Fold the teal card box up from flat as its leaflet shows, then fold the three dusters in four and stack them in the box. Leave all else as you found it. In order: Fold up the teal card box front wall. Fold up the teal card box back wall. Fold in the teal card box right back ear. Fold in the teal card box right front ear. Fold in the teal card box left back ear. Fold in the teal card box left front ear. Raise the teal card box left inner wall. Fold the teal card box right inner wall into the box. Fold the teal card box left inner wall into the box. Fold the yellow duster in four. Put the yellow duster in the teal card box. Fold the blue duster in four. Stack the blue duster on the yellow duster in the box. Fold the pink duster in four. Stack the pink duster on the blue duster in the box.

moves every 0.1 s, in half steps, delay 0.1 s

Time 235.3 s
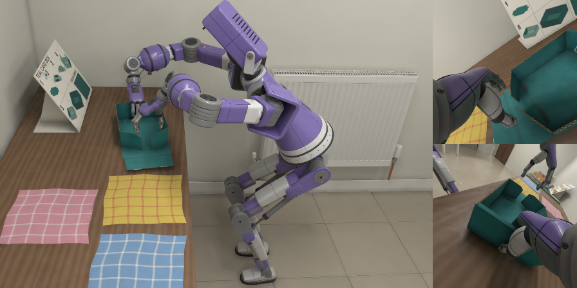C532 R432750708500600501526501403003t516539623i520557625m505558624r487558621e487691760 L450728638500600500597500523073t515497624i521409626m504409625r487409621e506672575

L487540478
L493550490e497518498
L498552496
L500540500
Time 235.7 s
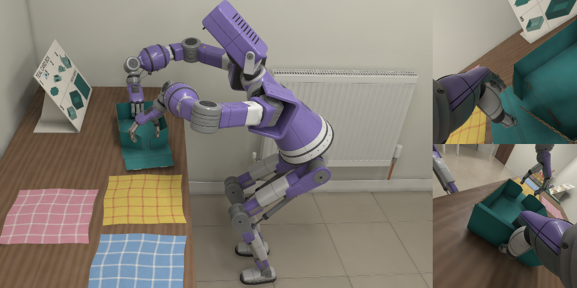C532 R432750708500600501526501403003t516539623i520557625m505558624r487558621e487691760 L449737635501600500597499523073t515497624i521409626m504409625r487409621e506676574

Rt499526488m500490495r501498500 L500530500
hold
L499506502
hold
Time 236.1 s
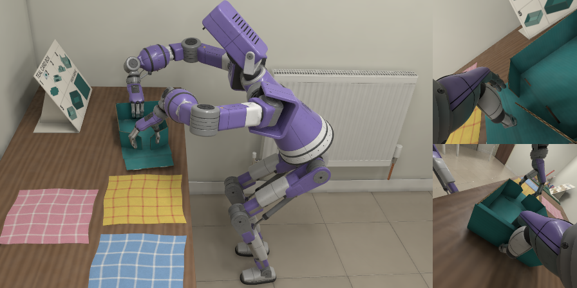C532 R432750708500600502526501403003t516539623i520557625m504557624r488558622e487691760 L449741635501600500597500523073t515497624i521409626m504409625r487409621e505678574

hold
L498500506
L498500513
L494500521
L492500527
